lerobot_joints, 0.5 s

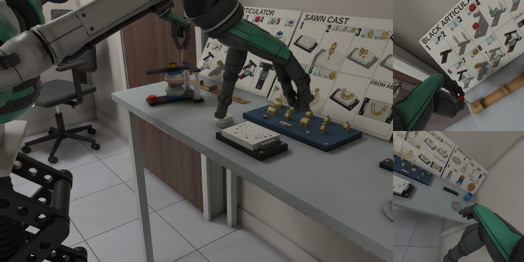R joints 83 87 -54 113 -100 75 -154, 496 -385 227, 1 0 -100, 100 0 1, 96, tips 15 -12 123, 21 106 124, 4 106 125, -13 107 122, -28 104 102. L joints -35 117 24 65 112 -41 10, 589 593 133, 0 -1 -100, -94 -34 1, 4, tips 14 -36 124, 25 -58 126, 6 -53 124, -9 -40 60, -21 -40 54. Torso joints 211. Base. Camera 276 -902 428, 21 89 -39, 97 -25 -5
{"right_j1.pos": 83.1, "right_j2.pos": 86.8, "right_j3.pos": -53.5, "right_j4.pos": 112.6, "right_j5.pos": -99.6, "right_j6.pos": 75.2, "right_j7.pos": -153.8, "right_grip.pos": 100, "right_thumb_x.pos": 15.0, "right_thumb_y.pos": -12.0, "right_thumb_z.pos": 123.1, "right_index_x.pos": 21.1, "right_index_y.pos": 105.7, "right_index_z.pos": 124.2, "right_middle_x.pos": 4.0, "right_middle_y.pos": 106.3, "right_middle_z.pos": 125.3, "right_ring_x.pos": -12.5, "right_ring_y.pos": 106.7, "right_ring_z.pos": 121.6, "right_little_x.pos": -28.1, "right_little_y.pos": 104.4, "right_little_z.pos": 102.2, "left_j1.pos": -35.5, "left_j2.pos": 116.6, "left_j3.pos": 23.9, "left_j4.pos": 64.7, "left_j5.pos": 112.2, "left_j6.pos": -41.2, "left_j7.pos": 10.0, "left_grip.pos": 4, "left_thumb_x.pos": 14.4, "left_thumb_y.pos": -36.5, "left_thumb_z.pos": 124.1, "left_index_x.pos": 24.7, "left_index_y.pos": -58.4, "left_index_z.pos": 126.1, "left_middle_x.pos": 6.2, "left_middle_y.pos": -52.9, "left_middle_z.pos": 124.0, "left_ring_x.pos": -9.4, "left_ring_y.pos": -39.8, "left_ring_z.pos": 59.8, "left_little_x.pos": -21.1, "left_little_y.pos": -39.7, "left_little_z.pos": 54.0, "t1.pos": 210.7, "forward.pos": 0.0, "left.pos": 0.0, "turn_left.pos": 0.0}

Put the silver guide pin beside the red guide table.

{"right_j1.pos": 83.1, "right_j2.pos": 86.8, "right_j3.pos": -53.5, "right_j4.pos": 112.6, "right_j5.pos": -99.6, "right_j6.pos": 75.2, "right_j7.pos": -153.8, "right_grip.pos": 100, "right_thumb_x.pos": 14.9, "right_thumb_y.pos": -12.0, "right_thumb_z.pos": 123.1, "right_index_x.pos": 21.1, "right_index_y.pos": 105.6, "right_index_z.pos": 124.3, "right_middle_x.pos": 3.9, "right_middle_y.pos": 106.3, "right_middle_z.pos": 125.3, "right_ring_x.pos": -12.6, "right_ring_y.pos": 106.7, "right_ring_z.pos": 121.6, "right_little_x.pos": -28.2, "right_little_y.pos": 104.3, "right_little_z.pos": 102.2, "left_j1.pos": -5.8, "left_j2.pos": 106.8, "left_j3.pos": 15.0, "left_j4.pos": 87.6, "left_j5.pos": 97.3, "left_j6.pos": -53.8, "left_j7.pos": 15.9, "left_grip.pos": 0, "left_thumb_x.pos": 16.5, "left_thumb_y.pos": -46.6, "left_thumb_z.pos": 121.2, "left_index_x.pos": 22.7, "left_index_y.pos": -50.0, "left_index_z.pos": 123.1, "left_middle_x.pos": 6.2, "left_middle_y.pos": -51.0, "left_middle_z.pos": 123.4, "left_ring_x.pos": -9.4, "left_ring_y.pos": -40.8, "left_ring_z.pos": 57.3, "left_little_x.pos": -21.1, "left_little_y.pos": -40.6, "left_little_z.pos": 52.0, "t1.pos": 210.7, "forward.pos": 0.1, "left.pos": 0.0, "turn_left.pos": 0.0}
